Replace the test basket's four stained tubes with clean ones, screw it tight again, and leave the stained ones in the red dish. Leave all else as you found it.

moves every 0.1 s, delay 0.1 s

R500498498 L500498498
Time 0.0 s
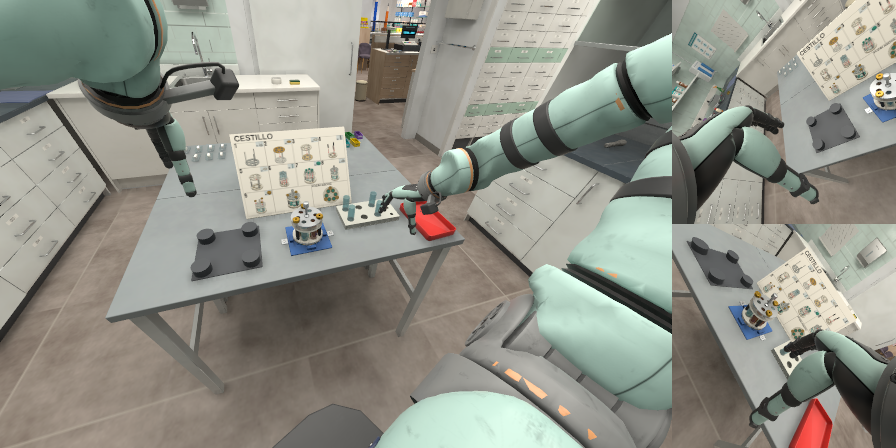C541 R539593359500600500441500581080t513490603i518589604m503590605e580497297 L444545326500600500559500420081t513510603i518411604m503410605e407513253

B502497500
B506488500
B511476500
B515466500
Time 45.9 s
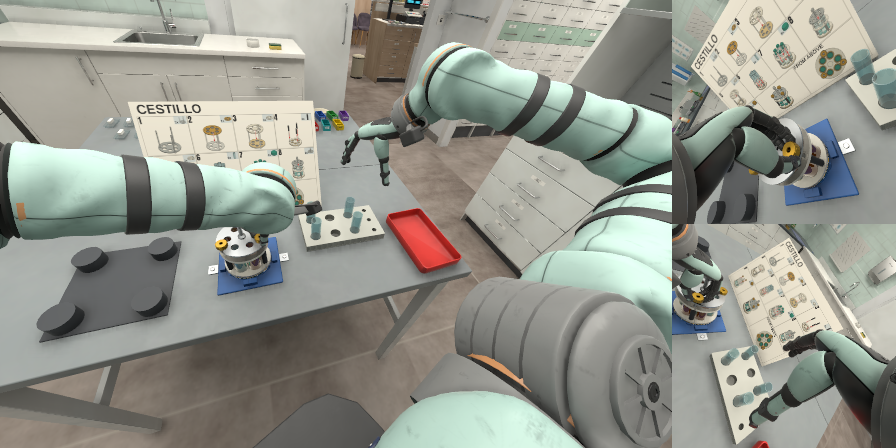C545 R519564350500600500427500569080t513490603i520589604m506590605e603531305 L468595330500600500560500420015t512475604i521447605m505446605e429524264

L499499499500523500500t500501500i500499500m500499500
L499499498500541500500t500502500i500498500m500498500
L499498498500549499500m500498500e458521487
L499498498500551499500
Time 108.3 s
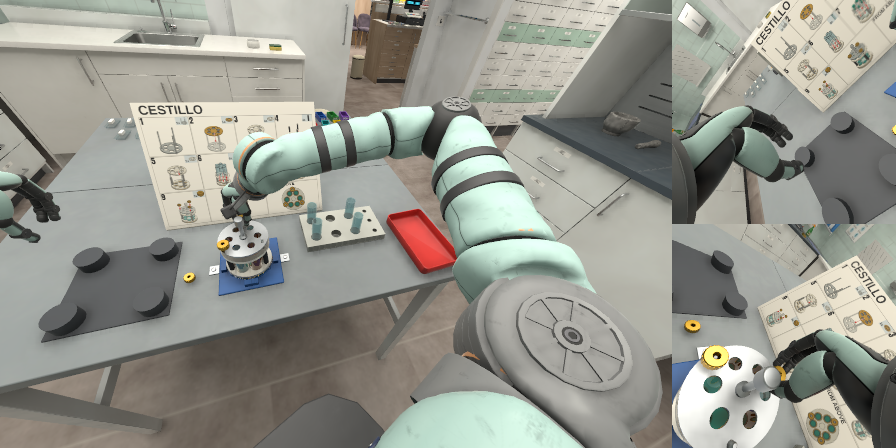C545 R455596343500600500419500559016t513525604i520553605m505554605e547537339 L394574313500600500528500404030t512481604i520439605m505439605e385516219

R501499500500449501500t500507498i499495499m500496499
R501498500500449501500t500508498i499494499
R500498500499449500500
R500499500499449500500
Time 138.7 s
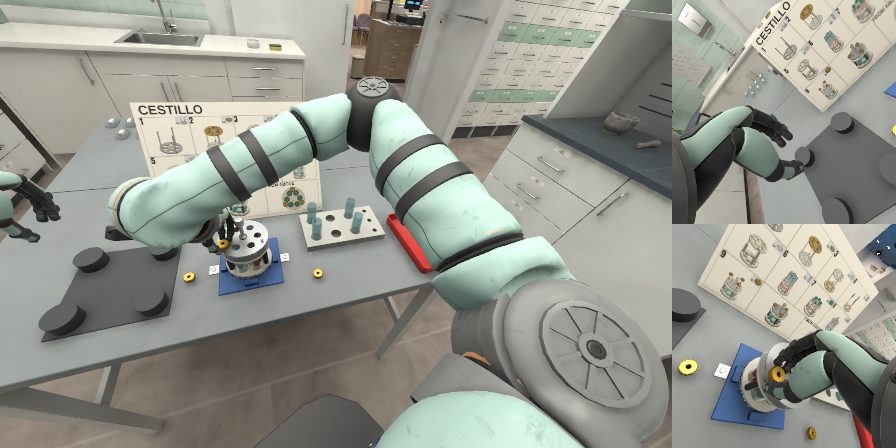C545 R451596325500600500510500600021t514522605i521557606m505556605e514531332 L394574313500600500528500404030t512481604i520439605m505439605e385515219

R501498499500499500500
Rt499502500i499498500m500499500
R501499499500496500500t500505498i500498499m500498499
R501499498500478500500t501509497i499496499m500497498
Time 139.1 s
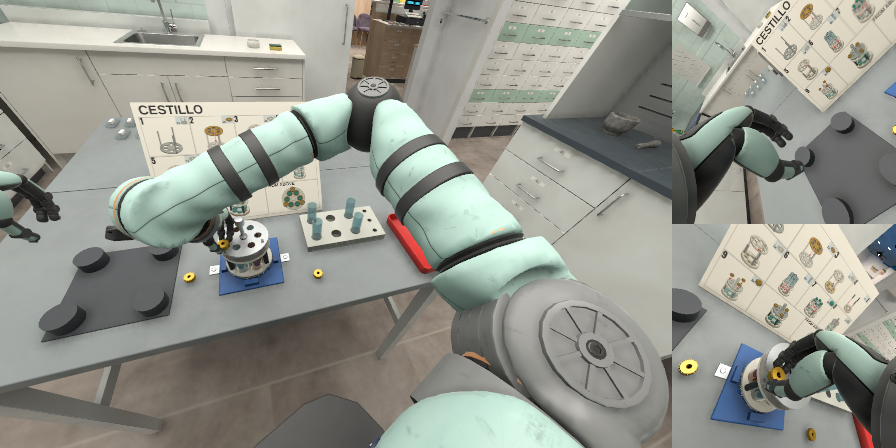C545 R451596325500600500508500600017t513524605i520554606m505555605e514531332 L394574313500600500528500404030t512481604i520439605m505439605e385515219

R501499499500459500500i499495498m500496498
R502499500500451500500t500509498i499494499m500493498
R503499500500450501500
R502499500500449501500i500495499m500494498
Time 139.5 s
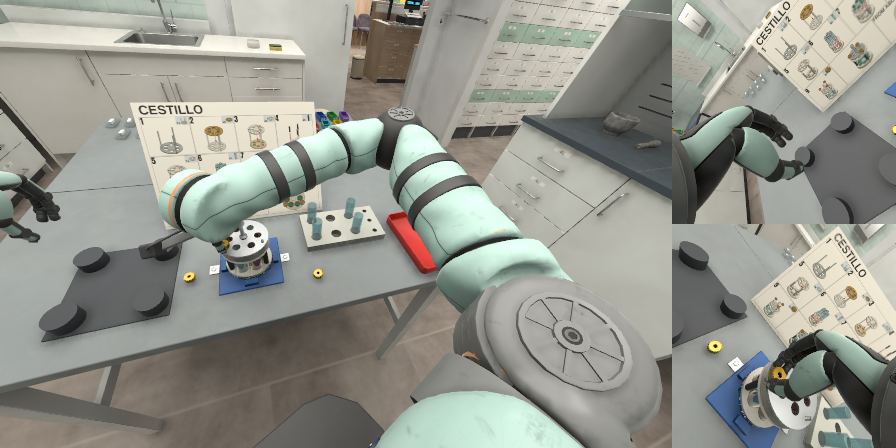C545 R450596325501600499450501587015t514526604i520553605m505555605e526542338 L394574313500600500528500404030t512481604i520439605m505439605e385515219

R502499500500449501500t499509497
R502499501500449501500
R501499501500449501500
R501499501499450500500
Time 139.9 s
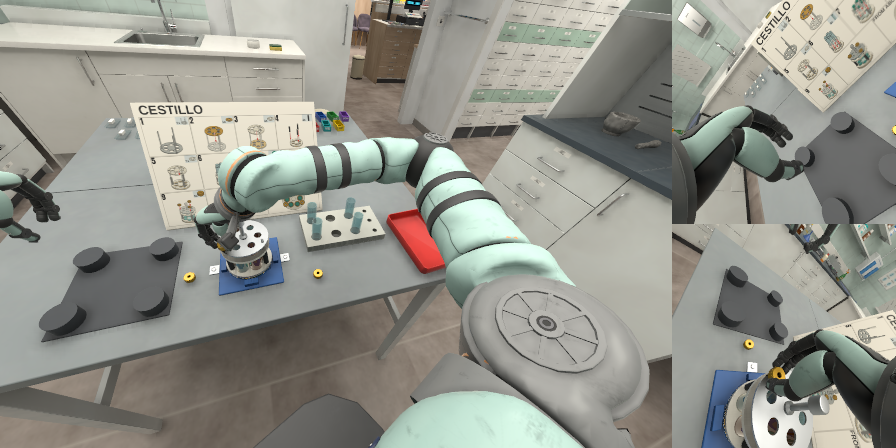C545 R451596325501600500404501526014t514526604i520552605m506554605e543551340 L394574313500600500528500404030t512481604i520439605m505439605e385515219

R500499501499453500500
R500499500499471501500
R500498500499490501500
hold
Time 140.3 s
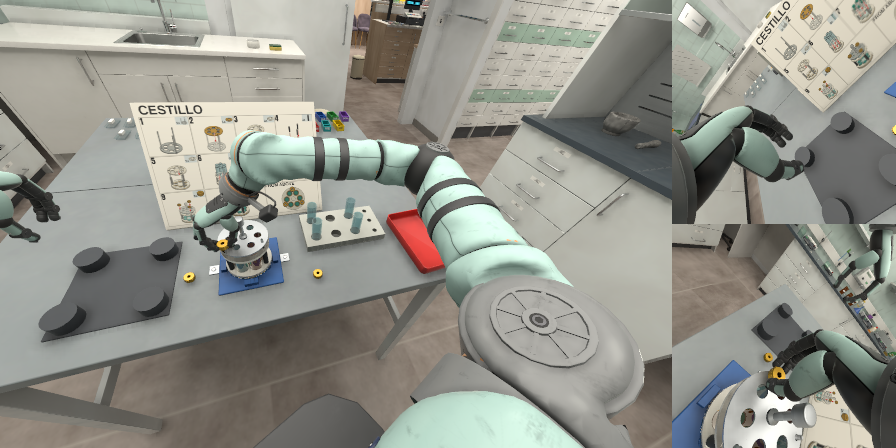C545 R451596325500600500404500472014t514526604i520552605m506554605e545555340 L394574313500600500528500404030t512481604i520439605m505439605e385515219

hold
R500499500t498507498i499497499m500497499
R500499500500506500500t499502500i500499500m500499500
R500499500500524499500t500499500i500501500m500501500e501496500
R500499499499541499500t500499500i500501500m500501500
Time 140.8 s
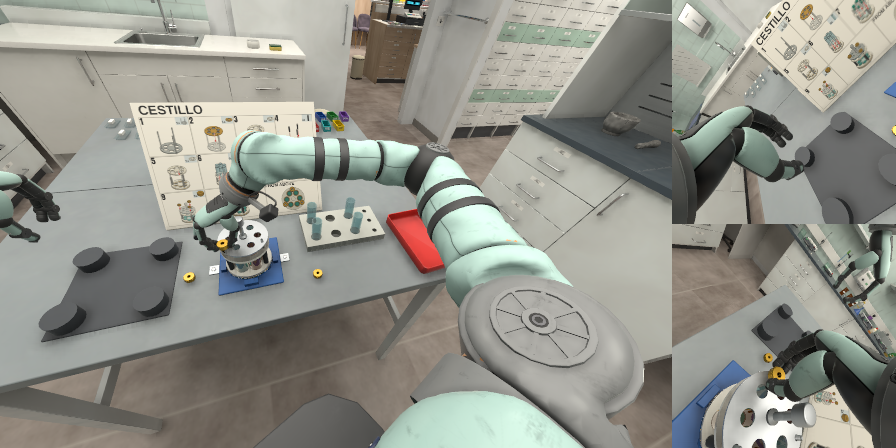C545 R451596325499600500403500475015t514525604i520553605m506554605e546555340 L394574313500600500528500404030t512481604i520439605m505439605e385515219

R501499499500549500500t500498500i500502500m500502500
R501499498500551500500
R500498498500551501500
R499498498500551500500
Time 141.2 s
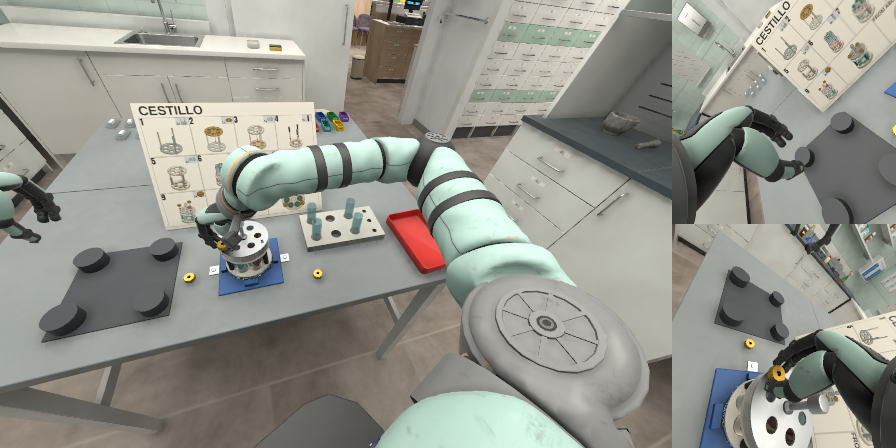C545 R451596325501600499409501542020t514523604i521555606m506556605e543550340 L394574313500600500528500404030t512481604i520439605m505439605e385516219

R499498498500551499500i499501500
R500498498501550499500t499499500
R500498498501550499500
R501498499501547499500i500501500
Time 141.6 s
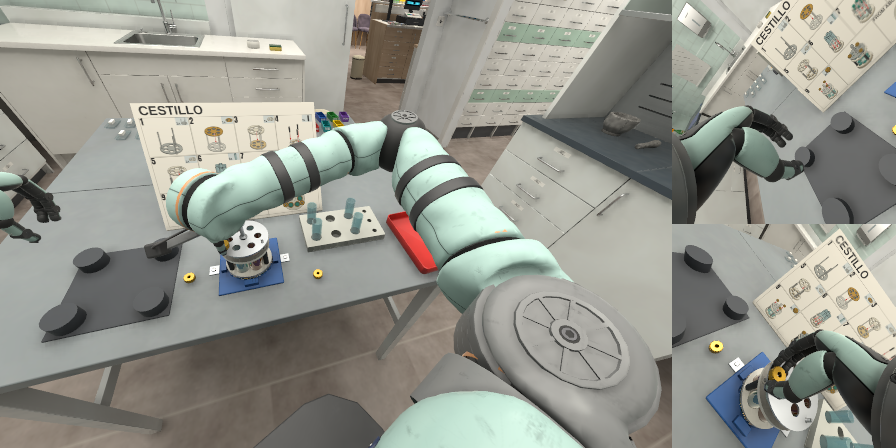C545 R450596325499600499464501593021t514523604i520556606m506557605e526541337 L394574313500600500528500404030t512481604i520439605m505439605e385516219

R501497499501530499500
R501497499501511499500
hold
hold
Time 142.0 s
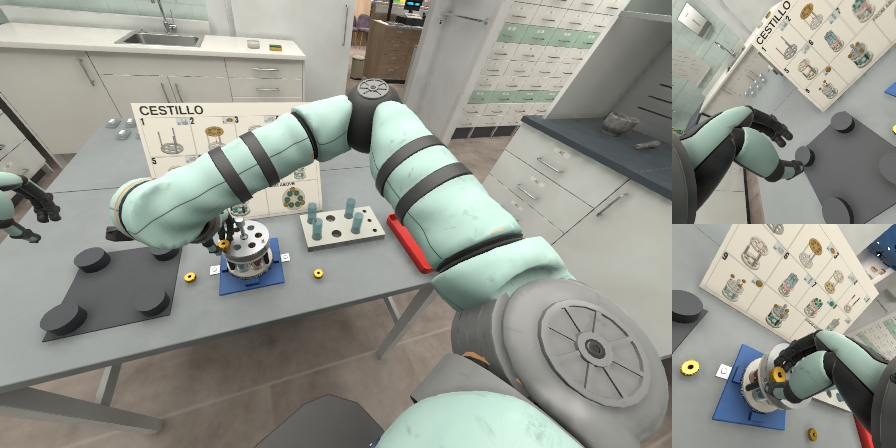C545 R450596325499600500509500600022t513522604i520557606m506557605e514532332 L394574313500600500528500404030t512481604i520439605m505439605e385516219

hold
Rt499500500
Rt499505500i500494500m500495500
R501499499
